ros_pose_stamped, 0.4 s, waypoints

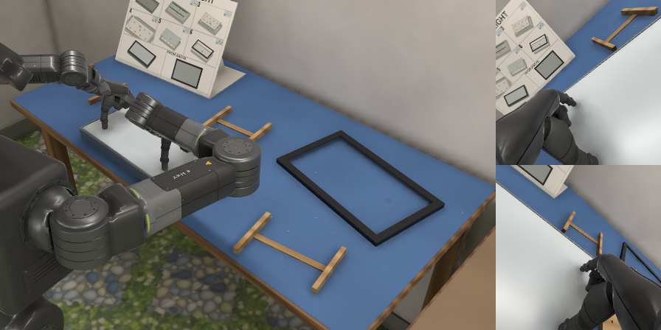R 538 -39 46, 0 0 -100, 98 -21 0, 67, tips 15 -9 123, 15 103 125, 6 44 74, -10 40 66, -21 39 59. L 593 215 46, 0 0 -100, -98 21 0, 65, tips 15 7 123, 15 -104 124, 7 -43 74, -10 -40 66, -21 -39 60. Base. Camera -390 -798 971, 67 40 -63, 52 -86 0
right_pose: {position: {x: 0.5377, y: -0.0389, z: 0.0458}, orientation: {x: 0.778, y: 0.628, z: 0.000, w: 0.002}}
right_gripper: {position: 0.0674}
right_thumb: {thumb_x: 0.0148, thumb_y: -0.0091, thumb_z: 0.1232}
right_index: {index_x: 0.0154, index_y: 0.1030, index_z: 0.1247}
right_middle: {middle_x: 0.0063, middle_y: 0.0437, middle_z: 0.0743}
right_ring: {ring_x: -0.0095, ring_y: 0.0403, ring_z: 0.0657}
right_little: {little_x: -0.0209, little_y: 0.0387, little_z: 0.0595}
left_pose: {position: {x: 0.5926, y: 0.2147, z: 0.0457}, orientation: {x: -0.628, y: 0.778, z: 0.000, w: 0.000}}
left_gripper: {position: 0.0650}
left_thumb: {thumb_x: 0.0151, thumb_y: 0.0067, thumb_z: 0.1234}
left_index: {index_x: 0.0150, index_y: -0.1036, index_z: 0.1240}
left_middle: {middle_x: 0.0065, middle_y: -0.0431, middle_z: 0.0744}
left_ring: {ring_x: -0.0103, ring_y: -0.0403, ring_z: 0.0657}
left_little: {little_x: -0.0214, little_y: -0.0391, little_z: 0.0596}
base: {forward: 0.0000, left: 0.0000, turn_left: 0.000}

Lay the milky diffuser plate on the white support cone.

right_pose: {position: {x: 0.5376, y: -0.0396, z: 0.0566}, orientation: {x: 0.778, y: 0.628, z: 0.000, w: 0.002}}
right_gripper: {position: 0.0672}
right_thumb: {thumb_x: 0.0149, thumb_y: -0.0098, thumb_z: 0.1243}
right_index: {index_x: 0.0144, index_y: 0.1031, index_z: 0.1246}
right_middle: {middle_x: 0.0063, middle_y: 0.0437, middle_z: 0.0738}
right_ring: {ring_x: -0.0096, ring_y: 0.0404, ring_z: 0.0657}
right_little: {little_x: -0.0207, little_y: 0.0386, little_z: 0.0595}
left_pose: {position: {x: 0.5931, y: 0.2150, z: 0.0560}, orientation: {x: -0.628, y: 0.778, z: 0.000, w: 0.001}}
left_gripper: {position: 0.0671}
left_thumb: {thumb_x: 0.0148, thumb_y: 0.0101, thumb_z: 0.1235}
left_index: {index_x: 0.0146, index_y: -0.1035, index_z: 0.1241}
left_middle: {middle_x: 0.0066, middle_y: -0.0432, middle_z: 0.0740}
left_ring: {ring_x: -0.0104, ring_y: -0.0403, ring_z: 0.0657}
left_little: {little_x: -0.0210, little_y: -0.0391, little_z: 0.0593}
base: {forward: 0.0000, left: 0.0001, turn_left: 0.000}
